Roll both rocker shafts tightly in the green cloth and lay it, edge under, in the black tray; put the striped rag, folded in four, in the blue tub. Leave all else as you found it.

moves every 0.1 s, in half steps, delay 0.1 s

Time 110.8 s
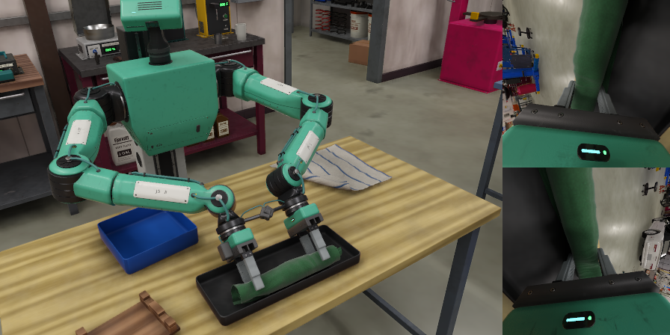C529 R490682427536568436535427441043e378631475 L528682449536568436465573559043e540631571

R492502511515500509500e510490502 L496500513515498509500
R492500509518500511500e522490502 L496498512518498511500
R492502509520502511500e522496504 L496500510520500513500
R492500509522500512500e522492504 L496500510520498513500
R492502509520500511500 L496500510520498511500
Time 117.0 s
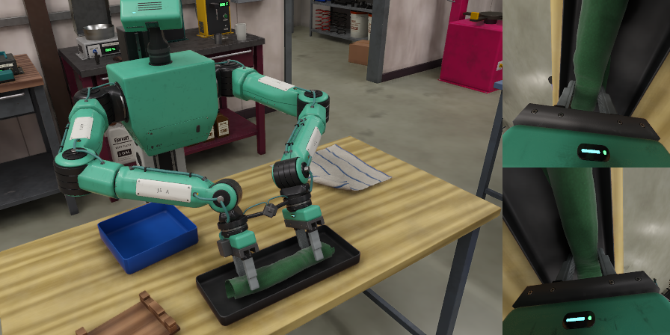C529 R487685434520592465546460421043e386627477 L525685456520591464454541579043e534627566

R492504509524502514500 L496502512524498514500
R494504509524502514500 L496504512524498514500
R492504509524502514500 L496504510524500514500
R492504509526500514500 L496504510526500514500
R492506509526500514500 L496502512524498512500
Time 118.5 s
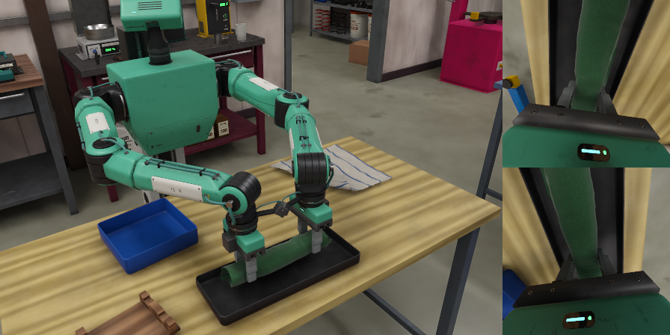C529 R484675439500600500550500414043e399620481 L522675460501600499450501586043e522621556

R481472578e456492485 L483474578e579492560
R481488590e454500486 L481488592
R478498596e463504488 L478496598
R478498596 L478498596
R478498596 L478500596
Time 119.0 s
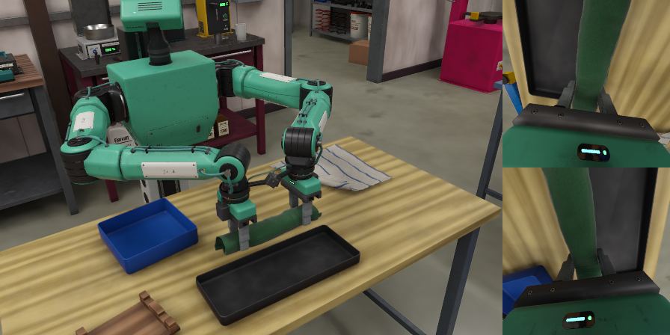C529 R479671460500600499550499414043e385619477 L517671482501600499450502586043e544620575

R478498596 L478500596
R478498598 L476500597
R478500596e488502498 L476500595e539502557
R477504591e492504497 L475506591
R478512586e492510499 L476514585
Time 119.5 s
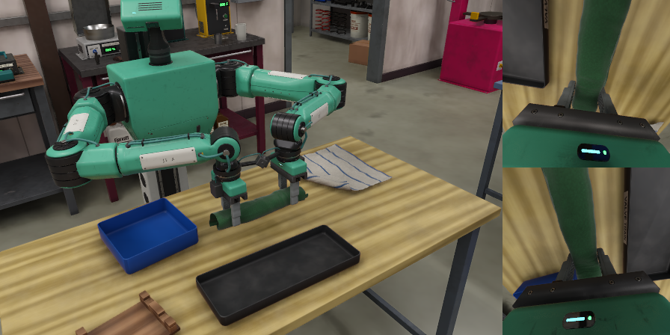C529 R473671485500600499550499414043e380620475 L512672507501600499450501586043e556621592

R478522569e496514497 L476524569
R481530556 L479530553
R483534544 L479534541
R482540538 L478540537
R482540534 L481540531
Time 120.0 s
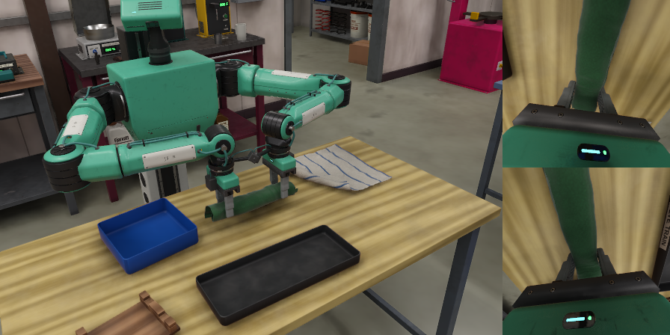C529 R468679501500600500550500414043e378625475 L506680523500600500450501586043e559627601

R483540532 L481538527
R489530520 L487530518
R494520509 L492520509
R499510504 L498508502
hold
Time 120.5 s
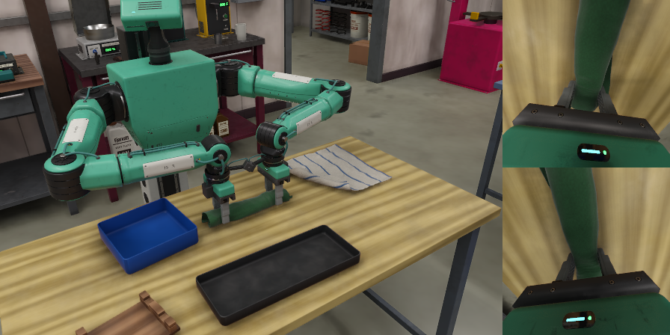C529 R465688507500600500550500413043e377630475 L503688528500600499450501586043e560631603

L498504500
hold
hold
R502504500500500500512 L498506500498498500512
hold
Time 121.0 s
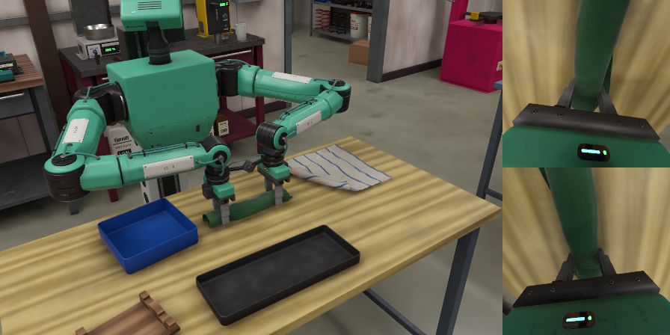C529 R465688507500600500550500413055e377630475 L503689528500600499450501586047e560631603

R500500500
R498494502
R498494502
hold
hold
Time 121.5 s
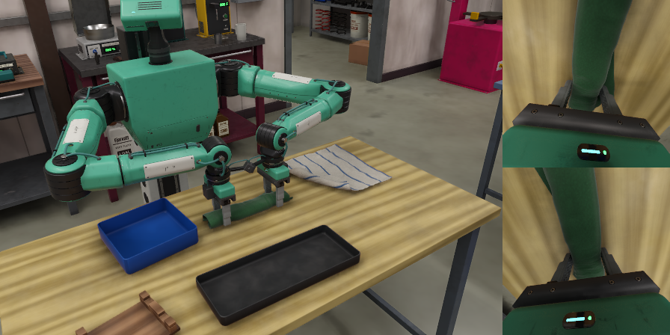C529 R465688507500600500550500413055e377630475 L503689528500600499449501586055e560631603

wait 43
R498500502500500500507 L500498502500500498507
R498496502 L500494502
R498488502 L498488500
R500470502 L498470502
R500454502500500500482e500472498 L495454503500500500483
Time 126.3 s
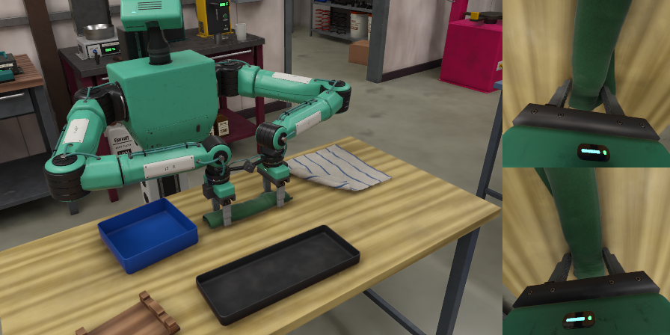C529 R465687507500600500550500413062e377629475 L503688528501600499449501586062e560630602

R500452510 L491452505500502500500
R501460516500502500481 L485460508500502500475
R501472518 L483472507500502500500
R499480516 L485480506500502500500
R500490510 L491490505
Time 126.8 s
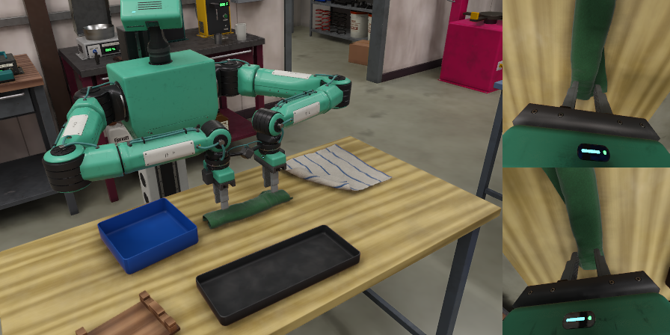C529 R465677510500600500549500413030e379623475 L500678530501600499450501587030e560626601

L495496503
R500498502 L498498502
hold
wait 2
R495512507498500498487 L495510507500500500487
R490524513498500498483 L492520511500500500483e500508502
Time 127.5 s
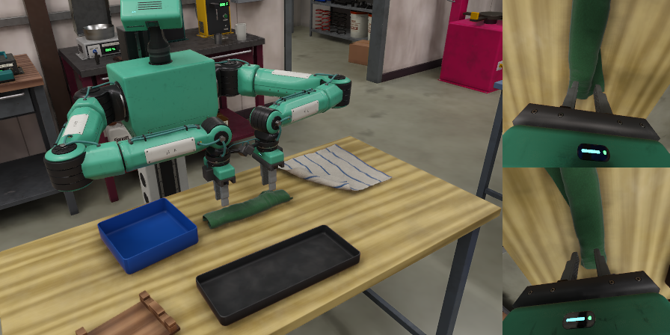C529 R466676510500600500549500413030e379624475 L500677530501600499450501587030e560626601

R490526513 L492524511e500508500
R495524507 L495522507502502502500e500506500
R500524500 L500522500e500512500
R505516493 L505516493500500500500e497508495
R509512481 L509512481e494512489
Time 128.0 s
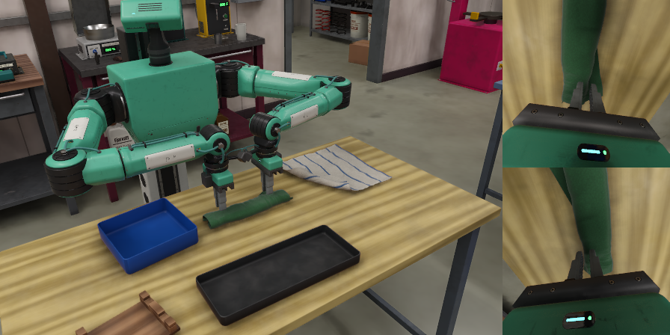C529 R465683512501600499549499413013e379627475 L499683531500600500451500587013e560628602

R516504466 L516504466e492508485
R521504459 L523504459e493500483
R523504457 L523502457e491500480
R521504457 L523502459
R521504457 L523504459
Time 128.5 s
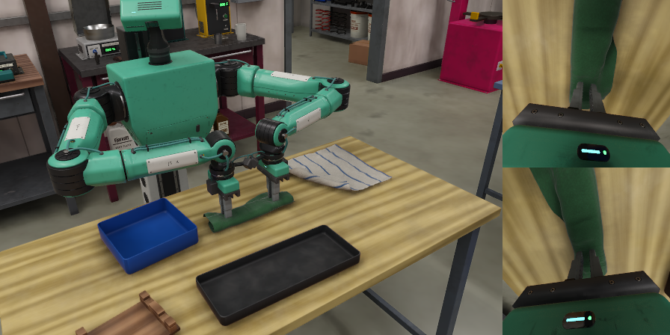C529 R470684503501600500549499413013e381627476 L504684522500600500451500587013e558628597

R518504462 L522504463500500500497
R517502468 L517504468500500500509
R509500481 L509504481
R503500492 L503502494
hold
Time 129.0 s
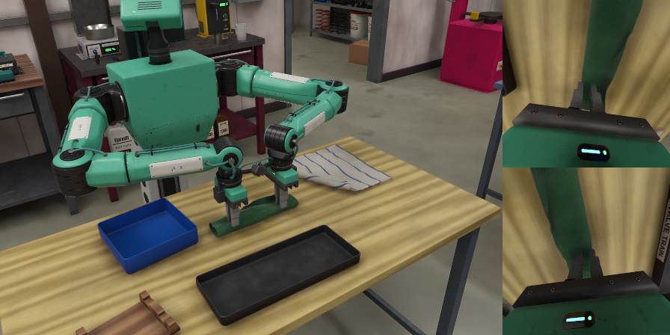C529 R474684495501600500549500413013e382627476 L508684514499600501451499587012e556628594

hold
hold
hold
R498486502 L498488502
R495474507 L495474507
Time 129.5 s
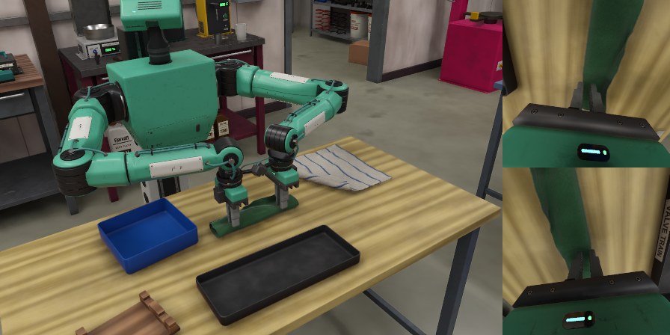C529 R474684495501600500549499413013e382627476 L508684514500600500451500587012e556628594

R483478528 L483476530
R472490548e490494498 L471490552
R474502544e492500499 L474504546
R483510528e496504499 L486510526
R492518509 L495518507
